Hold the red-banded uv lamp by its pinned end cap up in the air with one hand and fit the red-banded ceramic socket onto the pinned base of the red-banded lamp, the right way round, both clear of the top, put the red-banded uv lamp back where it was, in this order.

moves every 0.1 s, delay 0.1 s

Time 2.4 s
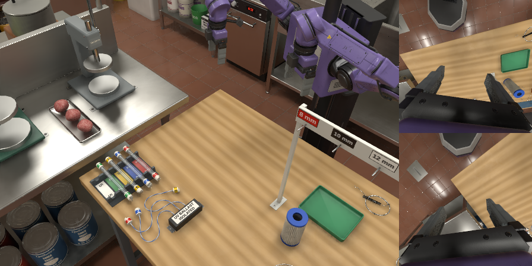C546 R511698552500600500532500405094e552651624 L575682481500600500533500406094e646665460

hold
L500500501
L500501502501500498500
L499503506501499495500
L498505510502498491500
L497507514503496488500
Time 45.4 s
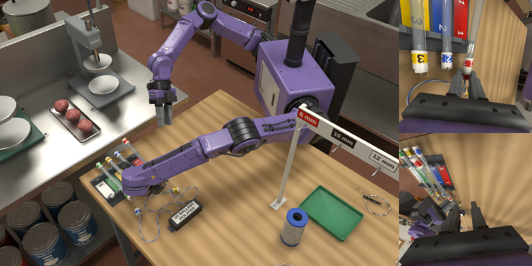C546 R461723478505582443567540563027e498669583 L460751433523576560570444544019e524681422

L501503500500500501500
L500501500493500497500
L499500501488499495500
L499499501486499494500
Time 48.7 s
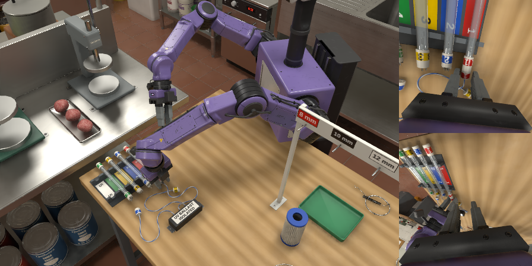C546 R461724478505582443567540563027e498669583 L459752434503599512573489568029e530656442

L499499499484500517500
L499499499484500517500
L499499499484500517500
L499499499487500515500
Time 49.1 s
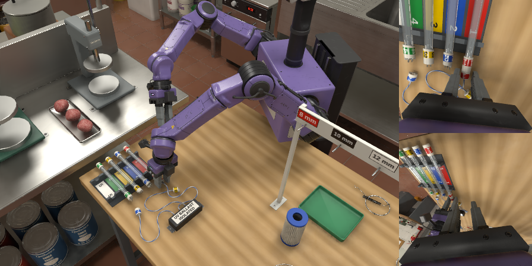C546 R461723478505582443567540563027e498669583 L459752434484598494572516567029e535649453

L500499499490500512500
L500499499493500507500
L500500499496500504500
hold
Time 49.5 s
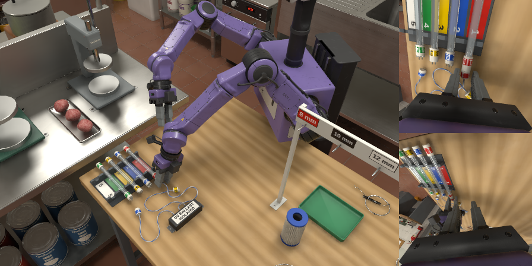C546 R461723478505582443567540563027e498669583 L459751433472594483569533564029e538647460

hold
hold
L500500501500500500472
hold
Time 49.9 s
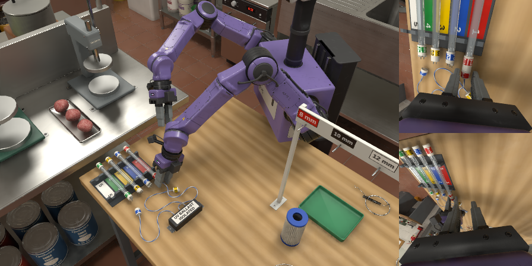C546 R461723478505582443567540563027e498669583 L459751433471594482569534564027e538647460

hold
hold
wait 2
L501493500503500499500
L501487501506500498500
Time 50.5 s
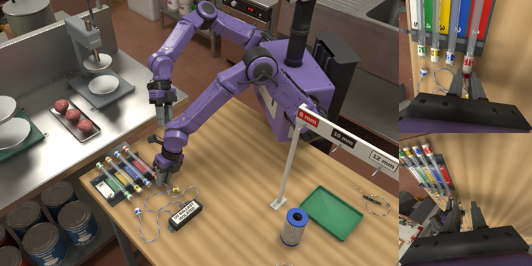C546 R461724478505582443567540563027e498669583 L459751433471594482569534564019e538647460

L501481502511501495500
L501480503514501492500
L501479504517501489500
L501480504518501487500
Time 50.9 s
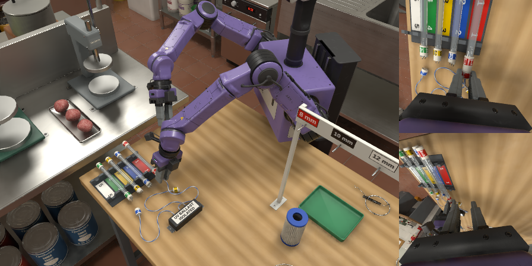C546 R461723478505582443567540563027e498669583 L459745434478598496571519567019e540645450

L501479505519501486500
L501479505519502485500
L501479506519502485500
L502481506518502485500
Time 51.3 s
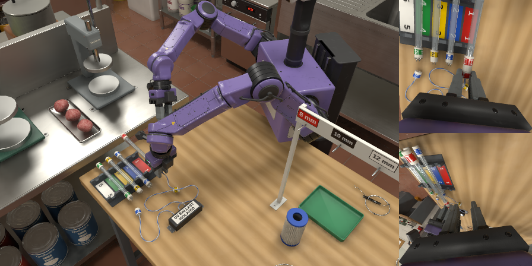C546 R461723478505582443567540563027e498669583 L459737436497598520573489567019e537649439

L502482507518502486500
L502483508518503486500
L501483509519503486500
L502484508518503486500
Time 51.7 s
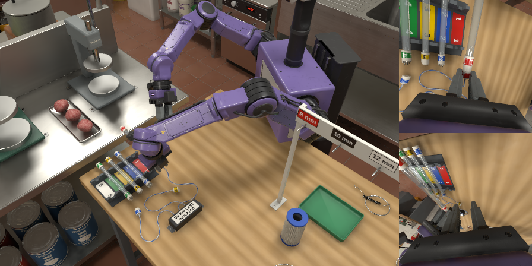C546 R461723478505582443567540563027e498669583 L460732439511592537572467561019e533657432

L501486506516503488500
L501488505513502490500
L501492504509502493500
L501495503506501496500
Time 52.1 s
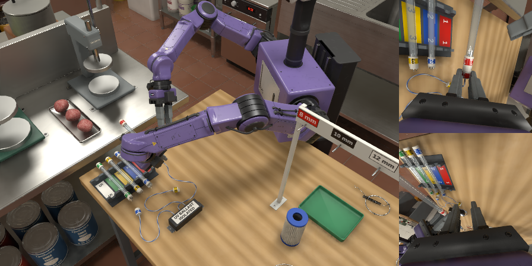C546 R461724478505582443567540563027e498669583 L460728441523583551568449552019e528666428

hold
hold
hold
hold
L514507495498506496500
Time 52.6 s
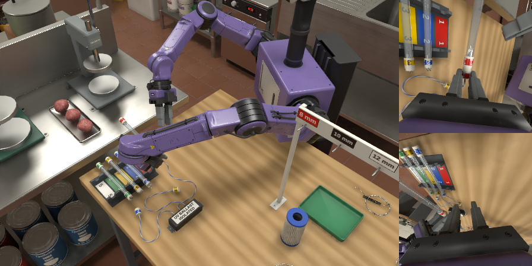C546 R461723478505582443567540563027e498669583 L460727441525581553568446550019e528667427

L528513489496512491500
L540520485494517488500
L544522483493519486500
L546523482493519486500
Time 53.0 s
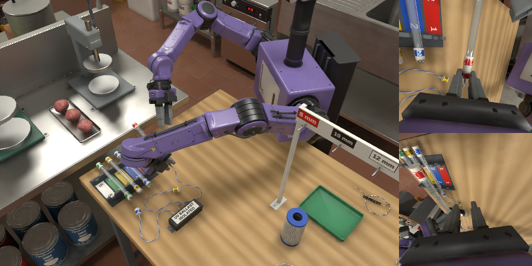C546 R461723478505582443567540563027e498669583 L471733437542580543569441543019e528667427

L547522481493519486500e502497500
L547521482493519486500e502496501
L545519486493519486500e501496503
L541512497496514486500
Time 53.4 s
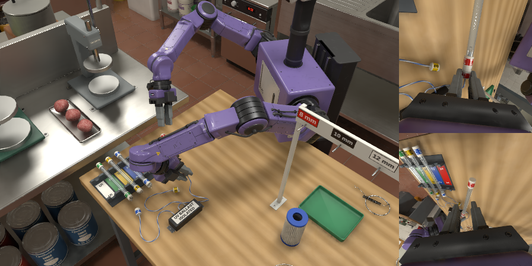C546 R461723478505582443567540563027e498669583 L488741431564573523566432532019e528665428

L537505508499509486500
L534499517501504487500
L531496521502502488500
L526495521502500490500e499491515
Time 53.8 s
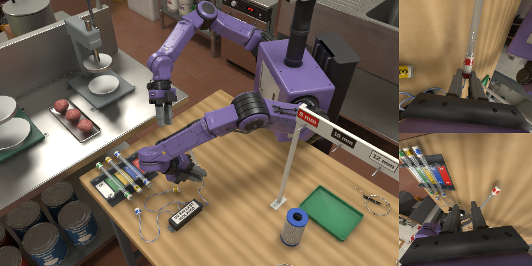C546 R461723478505582443567540563027e498669583 L498741435574564520559424528019e529663430

L517496518502499492500e499493515
L501497511501496498500
L484499504500494504500
L466500498500490510500
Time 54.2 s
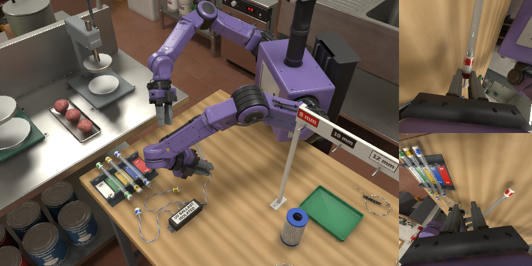C546 R461723478505582443567540563027e498669583 L500740440576561523554421529019e529661433

L454501496500486514500
L447500494499484516500
L443501493499483517500
L442501492499483518500
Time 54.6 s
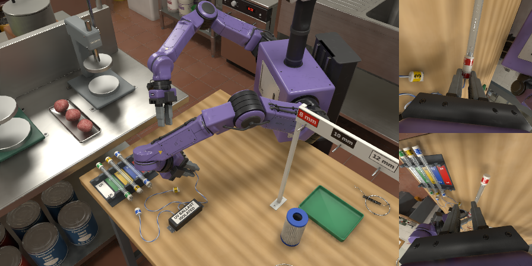C546 R461723478505582443567540563027e498669583 L484741438561572534561431539019e526666432

L442502492499483518500
L447504492498484516500
L453507493497486514500
L465510494497489510500
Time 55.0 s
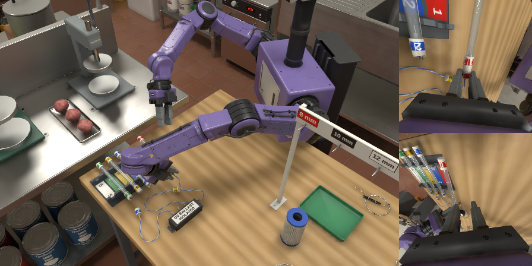C546 R461723478505582443567540563027e498669583 L466742435540582541564443552019e523673431

L477512496497493507500
L487510498
L494508499499498502500
hold
